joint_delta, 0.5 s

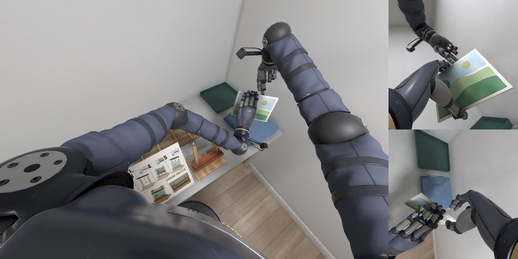R joints 79 1 -54 51 34 -100 21, 678 -75 1212, -26 -33 -91, 95 8 -31, 34, tips 15 22 124, 24 71 125, 6 72 125, -10 40 66, -22 39 60. L joints 66 0 -114 70 -37 -95 119, 649 -52 1126, 95 8 -30, -29 -1 -96, 96, tips 15 23 117, 21 -118 118, 4 -117 119, -12 -117 116, -28 -107 100. Torso joints 886. Base. Head 22 55. Camera 117 27 1587, 53 22 -82, 38 -93 0

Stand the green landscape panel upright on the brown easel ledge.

R476521503535505507491499t500500500i500500500m500500500r500500501l500500500 Lt498493502i500511505m501506502r500503502l500500500 B500500500 E499500
